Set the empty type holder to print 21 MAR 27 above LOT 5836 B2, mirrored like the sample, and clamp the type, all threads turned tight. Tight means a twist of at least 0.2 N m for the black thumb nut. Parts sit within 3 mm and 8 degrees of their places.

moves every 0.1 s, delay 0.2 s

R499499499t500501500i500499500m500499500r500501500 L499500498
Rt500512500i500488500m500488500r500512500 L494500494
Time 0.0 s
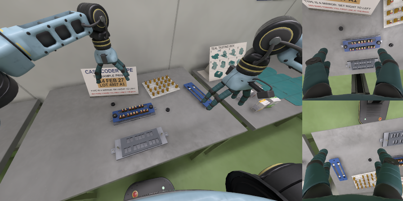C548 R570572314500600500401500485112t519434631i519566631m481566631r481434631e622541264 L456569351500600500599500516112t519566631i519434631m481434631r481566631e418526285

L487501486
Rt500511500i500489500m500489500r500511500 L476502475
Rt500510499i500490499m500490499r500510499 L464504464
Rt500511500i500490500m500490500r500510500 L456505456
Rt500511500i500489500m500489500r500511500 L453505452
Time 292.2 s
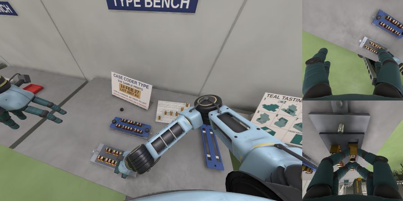C548 R465641276451587508476496403010t518489631i519515631m481505630r481494630e557576308 L403575299500600500599500516112t519566631i519434631m481434631r481566631e373542233

R501482499
R501490499
hold
hold
R501499499
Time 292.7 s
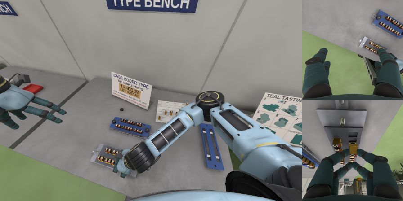C548 R465635276451587508476496403010t519489631i519515630m481505630r481494630e557573309 L403575299500600500599500516112t519566631i519434631m481434631r481566631e373542232

hold
R501500498501500503500
R501502498503500507500
R502505498504500509500
R502508498
R502511498
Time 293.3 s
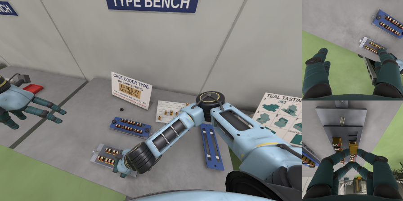C548 R465635275449585509476496403010t519489631i519515630m481505630r481494630e558574309 L403575299500600500599500516112t519566631i519434631m481434631r481566631e373542232

R501513499
R501513499e500505498
R501511499e500503499
R502508499e500502499
R502507499e500503499
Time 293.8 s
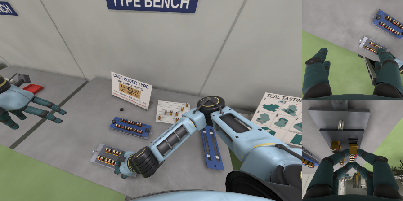C548 R465639275444582511477497403010t519489631i519515630m481505630r481494630e560578307 L403575299500600500599500516112t519566631i519434631m481434631r481566631e373542232

R501505499
hold
hold
hold
hold
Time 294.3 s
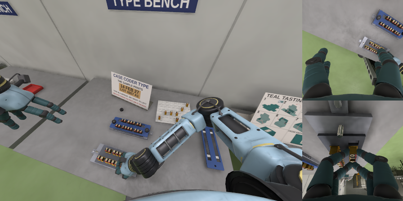C548 R465642275444582511477497403010t519488631i519515630m481505630r481494630e560579307 L403575299500600500599500516112t519566631i519434631m481434631r481566631e373542232

Rt500507497i500488495m500490495r500510495
Rt500501500i500501500m500499500r500499500
Rt500498500i500502500m500502500r500498500
Rt500496500i500504500m500504500r500496500
Rt500491499i500508500m500512500r500490500
Ri500509500m500512500r500489500
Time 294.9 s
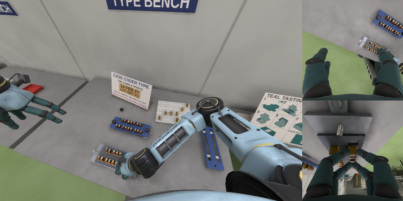C548 R465642275444582511477497403014t519486632i519517631m481506631r481492630e560579307 L403575299500600500599500516112t519566631i519434631m481434631r481566631e373542232

Rt500496500i500504501r500491501
Ri500498500m500506500
hold
R501499500i500497500
R501497500r500499500
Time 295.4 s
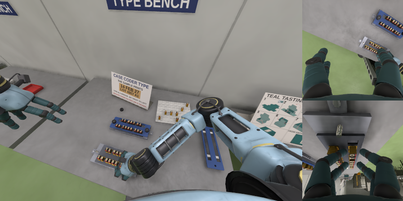C548 R465642275444582511477497403026t519480631i519522631m481519631r481481631e560579307 L403575299500600500599500516112t519566631i519434631m481434631r481566631e373542233

R501496499
R501492499
R501488499
R505484503
R510481509
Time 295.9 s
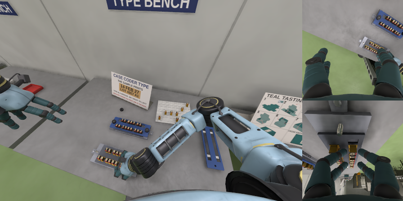C548 R465640275444582511477497403024t519480631i519520631m481520631r481480631e560578307 L403575299500600500599500516112t519566631i519434631m481434631r481566631e373542232

R520483519500499500500e526477506
R532489531500499499500e541472504
R542494541500499499500e551466500
R547497546500499498500
R549498548500499498500
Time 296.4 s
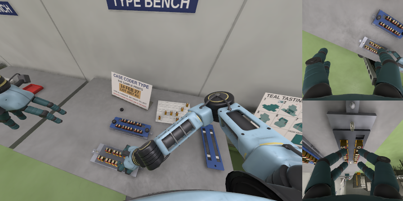C548 R472634283444582511477497403024t519480631i519520631m481520631r481480631e572569309 L403575299500600500599500516112t519566631i519434631m481434631r481566631e373542232

R549499549500499498500
R549500549500499498500e544467483
R549500549500499498500
R548499549501499498500e535475480
R548499550501499498500e533486478
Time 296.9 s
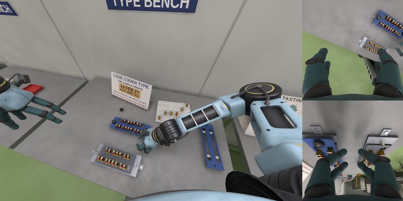C548 R493634303446584510479498402024t519480631i519520631m481520631r481480631e593555302 L403575299500600500599500516112t519566631i519434631m481434631r481566631e373542232

R549499549501499498500e530498476
R549500549500499497500e525501479
R549500548500498497500
R549500548
R549500548501498498500
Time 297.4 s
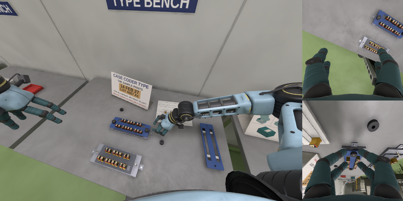C548 R511634322448585509480499402024t519480631i519520631m481520631r481480631e604552294 L403575299500600500599500516112t519566631i519434631m481434631r481566631e373542232

R549500548501499498500
R547500546501499498500
R544502543501499498500
R536505536
R526507526
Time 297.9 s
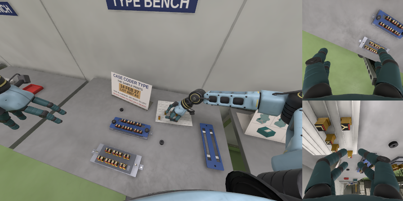C548 R534634344451587508483499402024t519480631i519520631m481520631r481480631e609554289 L403575299500600500599500516112t519566631i519434631m481434631r481566631e373542232

R516509516
R508510507500500499500
R503511502
R501512499
R500512499
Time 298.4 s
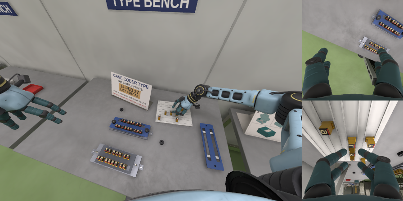C548 R543638353452587508484500401024t519480631i519520631m481520631r481480631e607557291 L403575299500600500599500516112t519566631i519434631m481434631r481566631e373542232

R500510499
R500507499
hold
hold
hold
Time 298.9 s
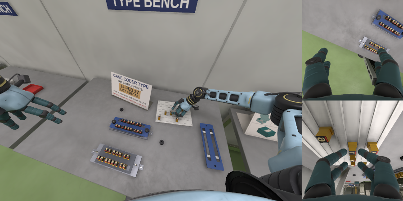C548 R543642353452587508483500401024t519480631i519520631m481520631r481480631e606558292 L403575299500600500599500516112t519566631i519434631m481434631r481566631e373542232

Rt500506500i500495500m500496500r500505500
hold
Rt500506500r500505500
Rt500506500i500495500m500496501r500505500
Rt500506499i500495500m500496500r500505500
Rt500501499i500500499m500496500r500505500
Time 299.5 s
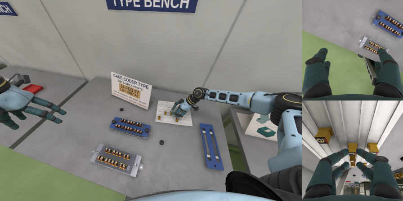C548 R543642353452587508483500401014t519485632i519516631m481516631r481485631e606558292 L403575299500600500599500516112t519566631i519434631m481434631r481566631e373542232

Ri500500499m500495500r500505500
Rm500495500r500505500
Rm500495500r500505500
Rm500495500r500505500
Ri500500501m500495500
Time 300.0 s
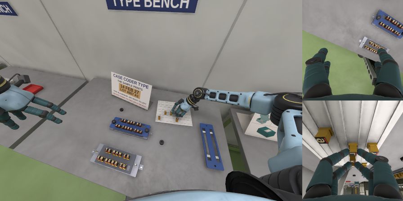C548 R543642353452587508483500401014t519486631i519517631m481510631r481492631e606558292 L403575299500600500599500516112t519566631i519434631m481434631r481566631e373542232

Rt500502499i500496499m500497498r500504498
Rt500508497i500487495m500489494r500512493
Rt500513494i500479491m500481489r500519488
R500498499t500514494i500478490m500479488r500521488
R500488499
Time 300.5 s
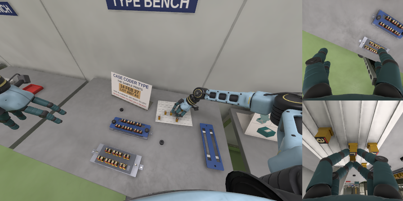C548 R543642353452587508483500401011t519487630i519515631m481507630r481496630e606558292 L403575299500600500599500516112t519566631i519434631m481434631r481566631e373542232

R499478498
R494470493e507485494
R488468485e507485494
R475474472500501500500e507485494
R465483460500502500500
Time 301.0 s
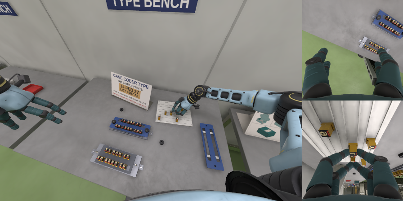C548 R542636352452587508483500401010t519488630i519515631m481507630r481496630e608554290 L403575299500600500599500516112t519566631i519434631m481434631r481566631e373542232

R457491452500502500500
R454496449500502500500
R453498448499502501500
R454499448499502501500
R454499448499502501500
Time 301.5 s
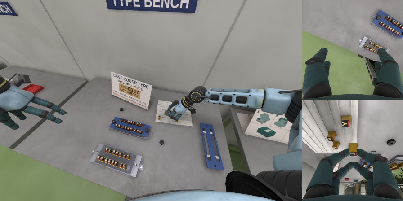C548 R526630336453588510481501402010t519488630i519515631m481507630r481496630e609551289 L403575299500600500599500516112t519566631i519434631m481434631r481566631e373542232

R454499447499503501500e479500520
R454499447e472501524
R454499447500503501500
R454500448
R454499448500503501500
